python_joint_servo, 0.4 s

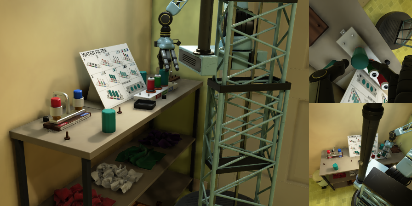R joints 18 43 48 126 -55 38 -115, 532 195 994, -3 0 -100, -100 -10 3, 65, tips 0 -46 176, 30 122 159, 0 43 178, -30 125 157. Torso joints 637. Camera -1373 762 1400, 92 -25 -30, -25 -97 3
arm.servo_j([0.308, 0.749, 0.843, 2.192, -0.952, 0.660, -2.007])
arm.gripper.move(0.065)
arm.move_thumb(0.000, -0.046, 0.176)
arm.move_index(0.030, 0.122, 0.159)
arm.move_middle(0.000, 0.043, 0.178)
arm.move_ring(-0.030, 0.125, 0.157)
torso.move(0.637)

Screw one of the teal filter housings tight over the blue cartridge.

arm.servo_j([0.338, 0.813, 0.891, 2.188, -1.055, 0.708, -2.355])
arm.gripper.move(0.066)
arm.move_index(0.030, 0.126, 0.156)
arm.move_ring(-0.030, 0.124, 0.157)
